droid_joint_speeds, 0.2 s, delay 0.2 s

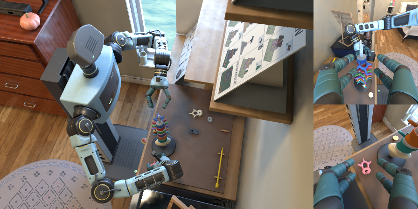R joints 46 53 -54 95 98 -105 -21, 370 -224 897, -51 30 -81, 50 87 0, 49, tips 19 -33 131, 19 32 131, -19 32 131, -19 -33 131. L joints 41 46 -38 138 87 -58 80, 348 -22 1118, 10 -89 -44, -99 -11 1, 49, tips 19 33 131, 19 -33 131, -19 -28 130, -19 28 130. Torso joints 714. Base. Camera 589 -631 2257, -19 47 -87, 97 24 -8

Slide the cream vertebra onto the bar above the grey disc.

[0.00, -0.01, 0.00, -0.01, 0.00, 0.00, -0.01, 0.56, 0.000, 0.000, 0.000, 0.000, 0.000, 0.000, 0.000, 0.000, 0.000, 0.000, 0.000, 0.000, -0.13, 0.01, -0.38, -0.09, -1.06, -0.02, 0.80, 0.56, 0.000, 0.000, 0.000, 0.000, 0.000, 0.000, 0.000, 0.000, 0.000, 0.000, 0.000, 0.000, 0.000, 0.000, 0.000, 0.00]
